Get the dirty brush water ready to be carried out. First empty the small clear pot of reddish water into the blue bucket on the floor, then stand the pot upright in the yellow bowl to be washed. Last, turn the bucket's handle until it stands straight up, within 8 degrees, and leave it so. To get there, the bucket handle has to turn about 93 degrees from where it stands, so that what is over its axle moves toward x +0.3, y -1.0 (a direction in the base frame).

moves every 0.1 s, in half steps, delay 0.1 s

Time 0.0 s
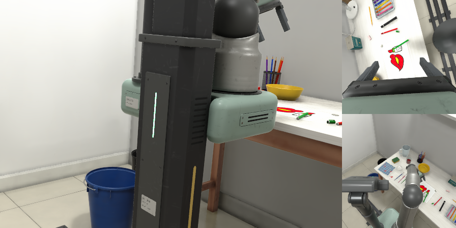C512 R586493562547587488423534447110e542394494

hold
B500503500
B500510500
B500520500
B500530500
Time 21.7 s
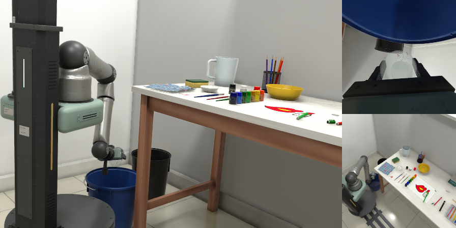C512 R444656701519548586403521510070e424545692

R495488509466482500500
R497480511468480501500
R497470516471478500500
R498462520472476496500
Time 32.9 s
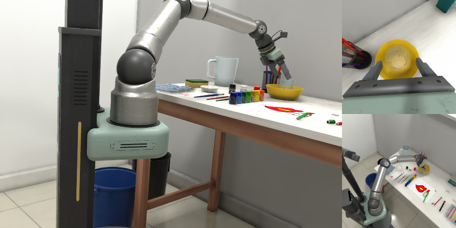C512 R619530647559579515525500403090e499468605

R445454468
R453462471
R466474479
R476484482
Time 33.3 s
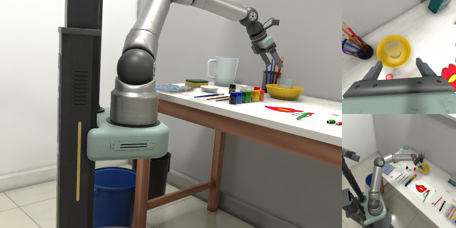C512 R608520640559579515525500403090e489458599

R487492491
R495496498
hold
hold
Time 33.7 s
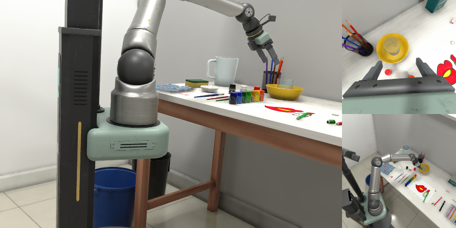C512 R605519638559579515525500403090e487457598

hold
hold
hold
R499500503
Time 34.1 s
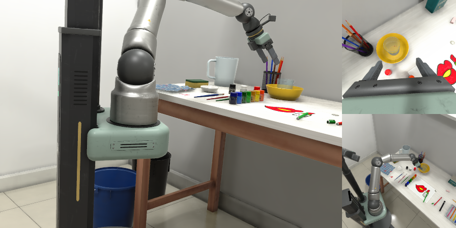C512 R606519638559579515525500403090e487457598

hold
hold
hold
B499502503
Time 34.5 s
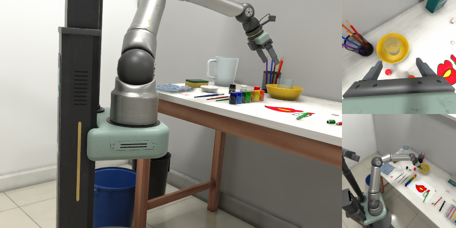C512 R605519639559579515525500403090e487457598

B496508511
B493516522
R498500501 B490525533
B487533544
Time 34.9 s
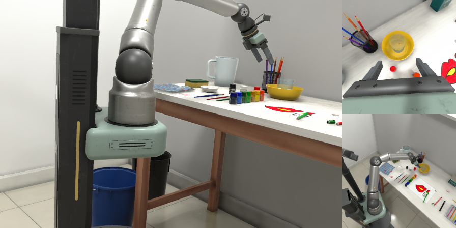C512 R596519649558579518529500404090e478457604

B485540553
B485547561
B486553568
B487557572
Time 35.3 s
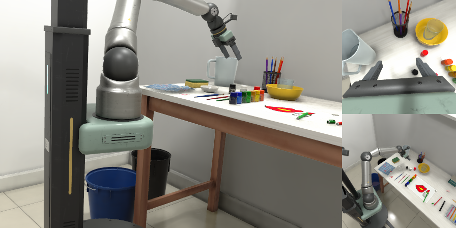C512 R561519683555579527545500411090e450457621

B490561575
B494562576
B497562575
B501560572
